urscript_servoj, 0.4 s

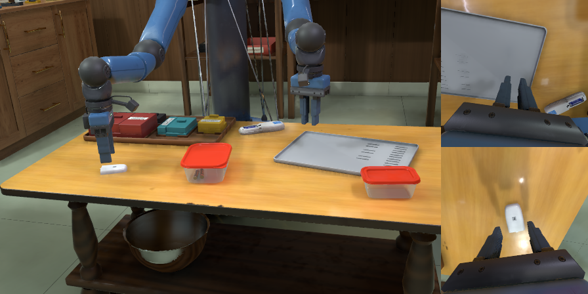R joints 30 51 49 0 -100 68, 622 -529 49, 0 0 -100, 99 -15 0, 54. L joints -17 56 47 0 -103 152, 690 24 91, 0 0 -100, -71 -70 0, 19. Torso joints 237. Base. Camera 1857 -481 505, -91 19 -36, 23 97 -6
servoj([0.5243, 0.8951, 0.8553, -0.0011, -1.7480, 1.1919]) # right
rq_move(109) # right
servoj([-0.3048, 0.9800, 0.8160, -0.0006, -1.7960, 2.6498]) # left
rq_move(204) # left
set_torso([0.237])
set_base([0.000, 0.000, 0.0000])

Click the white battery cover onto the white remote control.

servoj([0.5195, 0.9011, 0.7942, -0.0009, -1.6941, 1.1922]) # right
servoj([-0.3049, 0.9810, 0.8134, -0.0006, -1.7948, 2.6498]) # left
